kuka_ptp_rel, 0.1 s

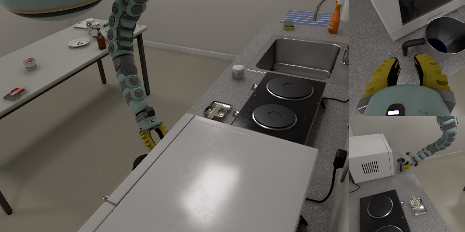R joints 82 -10 14 20 -78 5 -86, 213 -223 96, 24 -70 -67, -92 -38 6, 31. Torso joints 961. Camera 124 -983 762, 16 80 -58, 97 -24 -8

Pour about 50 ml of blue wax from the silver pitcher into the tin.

PTP_REL {A1 0.34, A2 0.54, A3 -0.70, A4 -0.50, A5 0.34, A6 0.23, A7 -2.16}
GRIP(28.3)
